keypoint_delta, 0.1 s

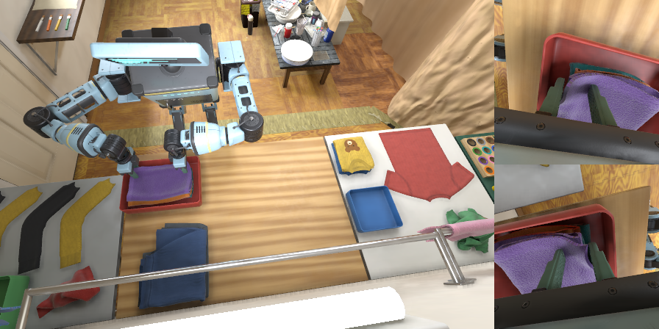R -487 988 435, 2 100 -7, -13 7 99, 37. L -268 989 464, 1 100 -6, 14 -6 -99, 37. Base. Camera 1835, 2 90 43, 100 -2 0

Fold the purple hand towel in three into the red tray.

R500500499499503507498497516 L499500500499502504498498513 B500500500
